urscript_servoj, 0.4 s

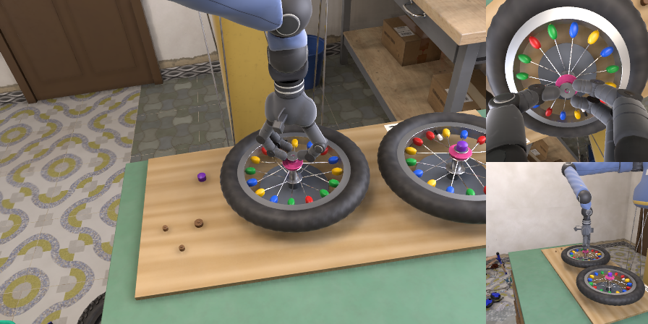R joints 85 30 -115 108 -65 -12 -64, 646 -110 126, 0 0 -100, -64 -77 0, 18, tips 0 -22 159, 15 18 160, -15 17 160. Torso joints 878. Camera 1359 -313 789, -74 9 -67, 22 97 -11
servoj([1.4909, 0.5276, -2.0040, 1.8902, -1.1372, -0.2123, -1.1208])
rq_move(226)
set_thumb([0.000, -0.022, 0.159])
set_index([0.015, 0.018, 0.160])
set_middle([-0.015, 0.017, 0.160])
set_torso([0.878])

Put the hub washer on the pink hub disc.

servoj([1.4821, 0.5261, -2.0066, 1.8828, -1.1304, -0.2189, -1.1275])
rq_move(254)
set_thumb([0.000, -0.019, 0.158])
set_index([0.015, 0.014, 0.159])
set_middle([-0.015, 0.014, 0.159])
